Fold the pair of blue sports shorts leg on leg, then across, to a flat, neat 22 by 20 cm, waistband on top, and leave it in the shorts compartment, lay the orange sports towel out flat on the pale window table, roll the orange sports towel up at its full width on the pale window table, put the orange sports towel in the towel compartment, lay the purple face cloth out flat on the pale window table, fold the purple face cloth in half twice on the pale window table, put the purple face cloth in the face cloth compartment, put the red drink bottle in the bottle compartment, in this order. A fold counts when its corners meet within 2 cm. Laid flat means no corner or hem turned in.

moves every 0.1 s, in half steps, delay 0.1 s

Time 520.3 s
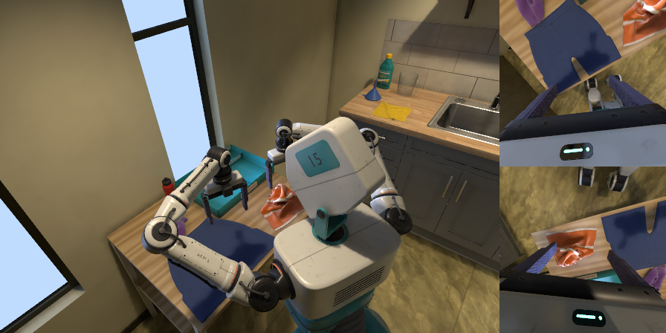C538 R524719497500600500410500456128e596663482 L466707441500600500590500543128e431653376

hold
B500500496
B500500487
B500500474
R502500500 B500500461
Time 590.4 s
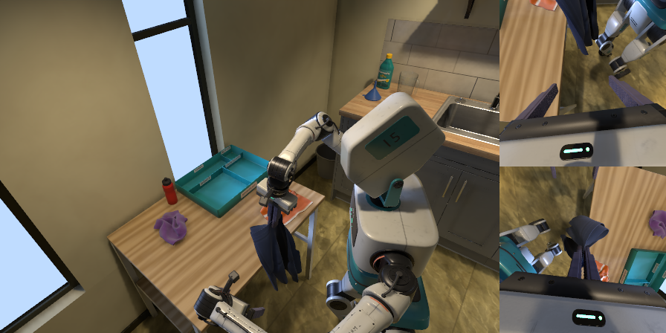C538 R507707425491599509426487566006e553643483 L479751381529585545585498447128e523697311

R502562499497498497500
R502560499497500497500
R500560498497500497500e488520509
R498562500497500497500e486520507
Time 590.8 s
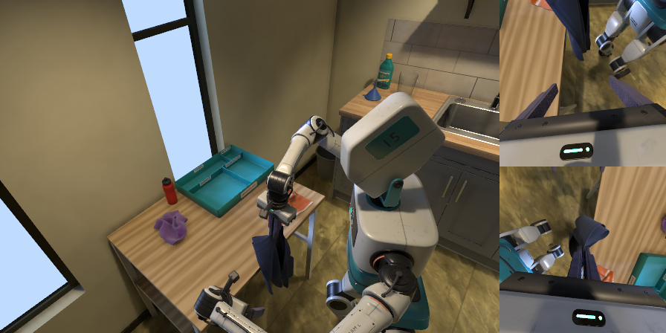C538 R507721425493600506426491566006e549648486 L479751381529585545585498447128e523697311

R498562500497500497500e484524507
R500562502497500497500e484526507
R498562501497500497500e484526507
R498560501497500497500
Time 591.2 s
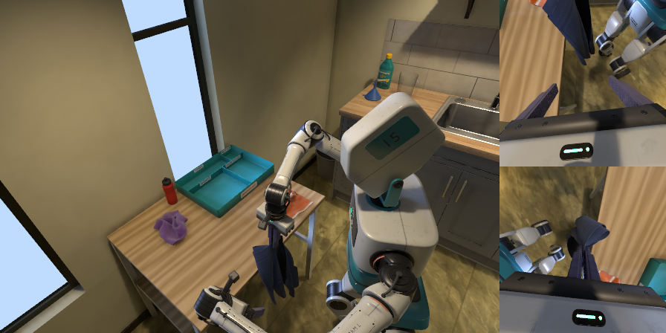C538 R507735425495600504425494566006e546654487 L479751381529585545585498447128e523697311

R498560501
R497562503499500498500
R497562505497500497500
R495562505497500497500
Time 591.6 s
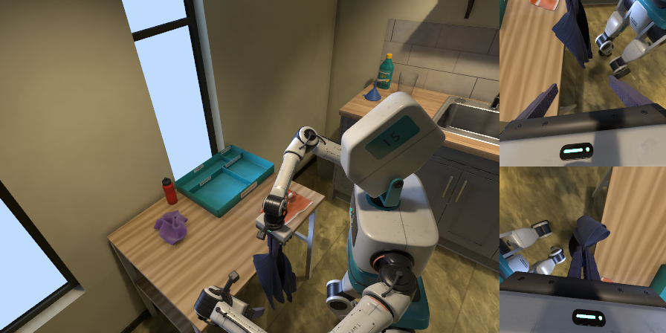C538 R506749425498600502425497566006e542660488 L479751381529585545585498447128e523697311

R493562504
R492562506499500498500
R492556506497500497500
R497534503
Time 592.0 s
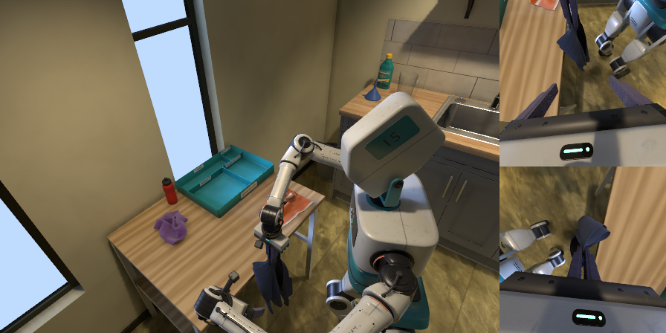C538 R505763427500600501425499566006e539668488 L479751381529585545585498447128e523697311

hold
R500498500
hold
hold
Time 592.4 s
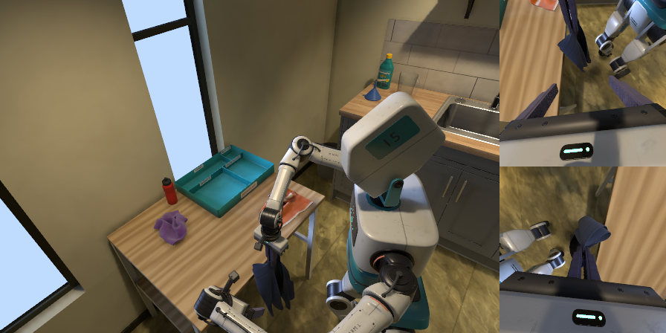C538 R504766427500600500425500566006e538671489 L479751381529585545585498447128e523697311

hold
hold
hold
hold
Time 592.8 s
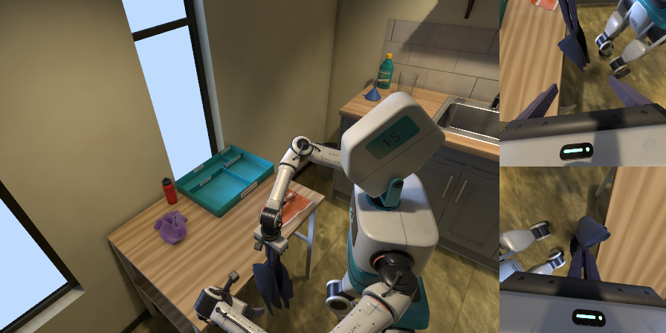C538 R504766427500600500425500566006e538671489 L479751381529585545585498447128e523697311

hold
hold
hold
hold
hold
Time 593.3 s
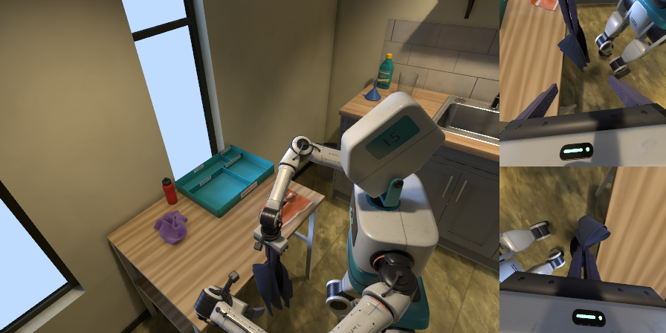C538 R504766427500600500425500566006e538671489 L479751381529585545585498447128e523697311

hold
hold
hold
hold
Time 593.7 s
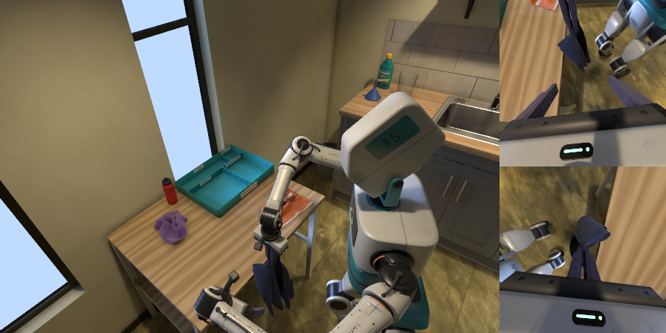C538 R504766427500600500425500566006e538671489 L479751381529585545585498447128e523697311

hold
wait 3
R487502511
R474504523
R469504528
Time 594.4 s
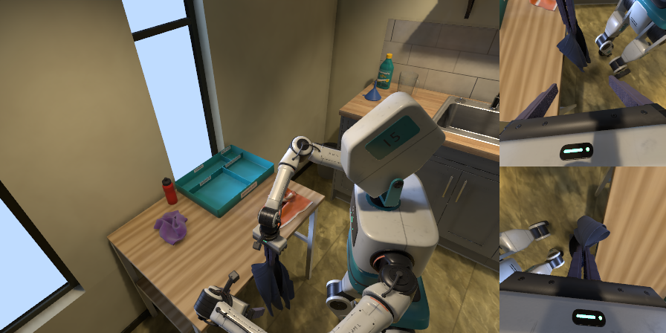C538 R503766428500600500425500566006e538671489 L479751381529585545585498447128e523697311

R471504528
R471504526
R469504526
R469506526
